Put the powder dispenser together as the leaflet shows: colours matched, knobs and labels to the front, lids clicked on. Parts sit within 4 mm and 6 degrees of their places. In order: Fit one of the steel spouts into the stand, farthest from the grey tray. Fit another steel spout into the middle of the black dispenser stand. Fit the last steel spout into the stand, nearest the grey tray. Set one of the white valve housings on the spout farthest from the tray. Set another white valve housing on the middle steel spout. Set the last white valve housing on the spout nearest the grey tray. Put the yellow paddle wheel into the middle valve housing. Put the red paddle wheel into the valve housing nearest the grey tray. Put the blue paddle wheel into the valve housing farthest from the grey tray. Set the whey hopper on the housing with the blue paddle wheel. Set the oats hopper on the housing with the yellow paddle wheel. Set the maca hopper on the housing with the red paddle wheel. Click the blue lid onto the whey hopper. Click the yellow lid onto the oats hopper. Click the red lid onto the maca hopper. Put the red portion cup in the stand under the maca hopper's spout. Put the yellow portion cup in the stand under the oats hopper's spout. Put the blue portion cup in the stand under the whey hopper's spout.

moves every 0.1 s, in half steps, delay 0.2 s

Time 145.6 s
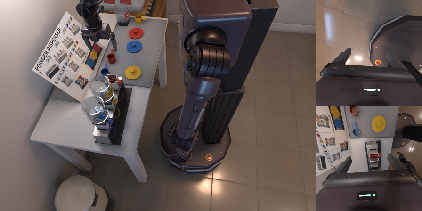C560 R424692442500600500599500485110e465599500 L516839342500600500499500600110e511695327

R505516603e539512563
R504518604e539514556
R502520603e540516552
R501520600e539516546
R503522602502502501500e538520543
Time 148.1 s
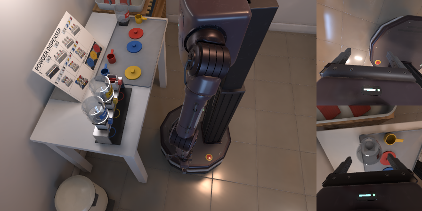C560 R426729568500600500598500481110e484631530 L516839343500600500499500600110e511695327

hold
hold
R502498497
R503498492
hold
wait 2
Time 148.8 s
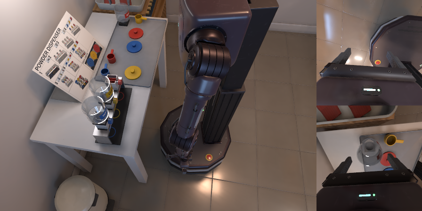C560 R426729568500600500598500481110e485630530 L516839343500600500499500600110e511695327

R504502498
R504512498
R504524498
R505536496
R502540497500500500500
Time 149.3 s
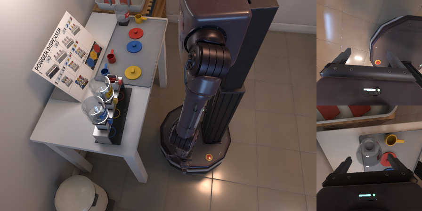C560 R426732568500600500598500481110e484632529 L516839343500600500499500600110e511695327

R502538497
R502528497
R504514498
R504504498
hold
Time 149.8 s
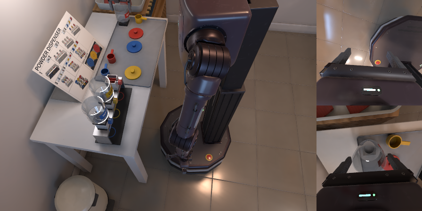C560 R426741568500600500598500481110e481638527 L516839343500600500499500600110e511695327

hold
R501496498500500500460
R501496498500500500460
R504498498500500500460
hold
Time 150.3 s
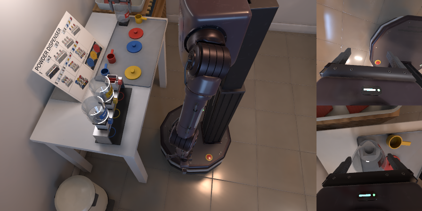C560 R426742568500600500598500481110e481639526 L516839343500600500499500600110e511695327

hold
R502496497500500500460
R502496497500500500490
R502496497502500501490
R502496497502500501490
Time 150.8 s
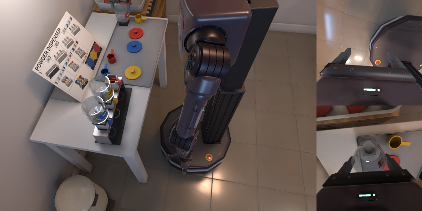C560 R426742568500600499598499481092e481639526 L516839343500600500499500600110e511695327

R502488497
R503478492
R503468475
R504460452
R504452430
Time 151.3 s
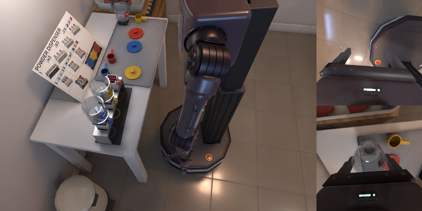C560 R426738566500600500598500481092e484635529 L516839343500600500499500600110e511695327

R504450416
R504450406498498499500
R502452402e518480510
R501454399e509480504
R503456400e501484498
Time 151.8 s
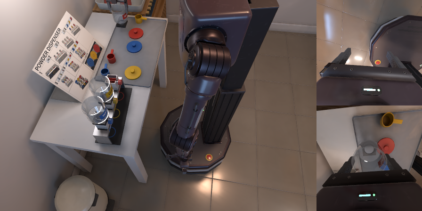C560 R427725543500600500598500481092e495627536 L516839343500600500499500600110e511695327

R503456400500498500500
R504456399
R503458397
R503462397498498499500e473482486
R503462397e463468477
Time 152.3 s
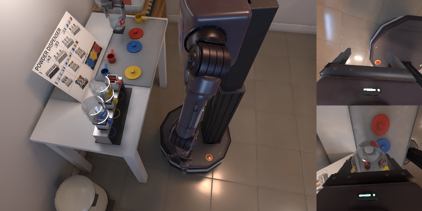C560 R427714515500600500598500482092e494624535 L516839343500600500499500600110e511695327

R503464397e459460472
R504464396e459468472
R504466396500498500500e453464463
R504470396e448464455
R504472396e449466450
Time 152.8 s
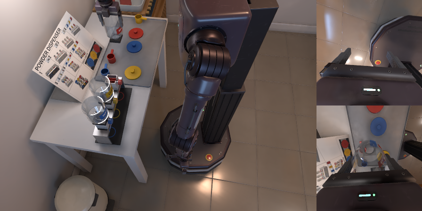C560 R427704486500600500599500483092e484614528 L516839343500600500499500600110e511695327

R502474395498498499500e449464443
R502474395e450470439
R505476394e452478436
R505480394499498502500e457470429
R502480395e458472420
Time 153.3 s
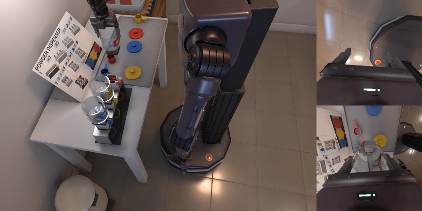C560 R427697457501600500599499484092e470605512 L516839343500600500499500600110e511695327

R504482396e461482420
R504486396
R502488402500498500500
R502494419
R503500436
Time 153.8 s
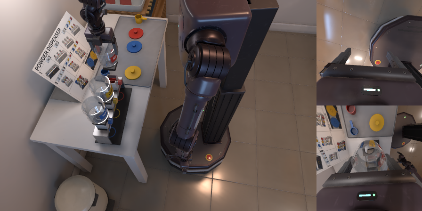C560 R427693427501600500599500486092e459601490 L516839342500600500499500600110e511695327

R504504459
R504508481
hold
R502500501
hold
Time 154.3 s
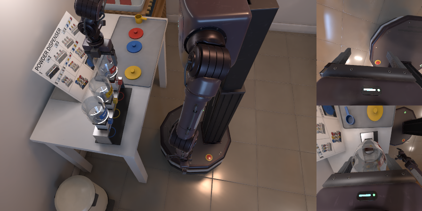C560 R428695417501600500599500486092e456603481 L516839342500600500499500600110e511695327

hold
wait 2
R501498506
R502498508
hold
hold
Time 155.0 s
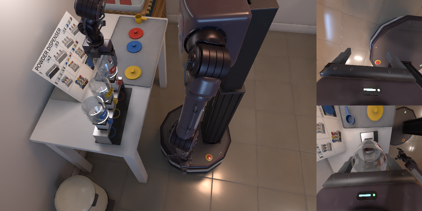C560 R428695417500600500599500486092e457603482 L516839342500600500499500600110e511695327

hold
R502506501
R502514501497498501500
R503520499
R503522502
